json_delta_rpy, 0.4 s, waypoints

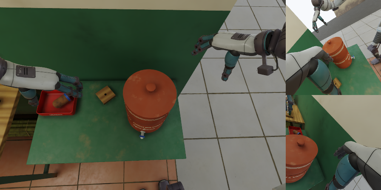R 539 -259 456, 6 2 -100, 91 41 6, 119, tips 21 -14 152, 30 130 153, 6 130 155. L 569 290 428, 0 0 -100, 0 100 0, 119, tips 21 14 152, 30 -128 154, 6 -130 155. Camera 286 100 925, 39 -16 -91, -29 -95 4

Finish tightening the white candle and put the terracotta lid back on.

{"right": {"position": {"x": 1.0, "y": 1.2, "z": -0.7}, "rotation": {"roll": 0.1, "pitch": 0.0, "yaw": -0.3}, "thumb": {"thumb_x": 0.0, "thumb_y": 0.4, "thumb_z": 0.4}, "index": {"index_x": -0.1, "index_y": 0.3, "index_z": 0.5}, "middle": {"middle_x": 0.0, "middle_y": 0.2, "middle_z": 0.0}}, "left": {"position": {"x": 1.6, "y": 0.9, "z": -1.2}, "rotation": {"roll": -0.3, "pitch": 0.0, "yaw": -0.3}, "thumb": {"thumb_x": 0.0, "thumb_y": 0.3, "thumb_z": 0.6}, "index": {"index_x": 0.0, "index_y": -2.2, "index_z": -0.3}, "middle": {"middle_x": 0.1, "middle_y": -0.2, "middle_z": 0.0}}}
